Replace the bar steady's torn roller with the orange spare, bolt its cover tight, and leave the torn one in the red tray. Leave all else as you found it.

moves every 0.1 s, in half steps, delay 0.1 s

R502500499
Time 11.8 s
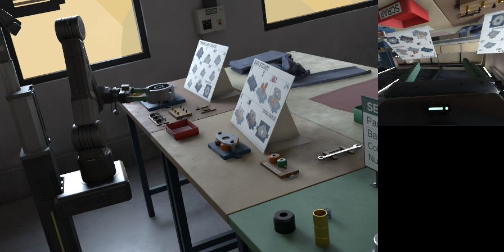C519 R432630759599516505496497600110e373540716

B500497500
B500489500
B500477500
R501498493 B500465500
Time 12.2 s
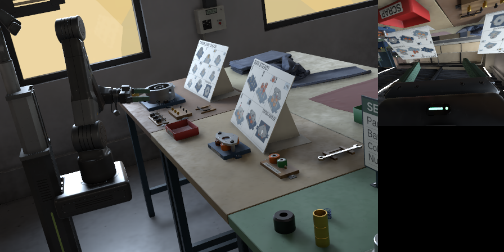C519 R433630756599515504496497600110e374540712

B500455501
B500447501
B500441501
B500437500
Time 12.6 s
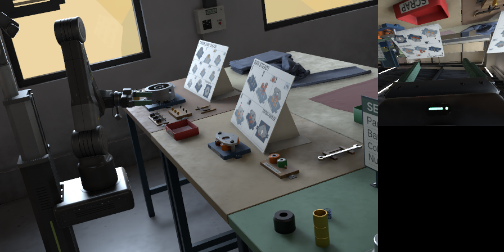C519 R438630737599516505496497600110e378540697

B500434500
B500433501
B500435501
B500439501
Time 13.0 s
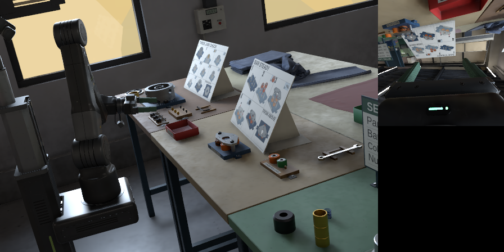C519 R445630706599516505495497600110e386540663

B500445500
B500452500
B500461500
B500472501
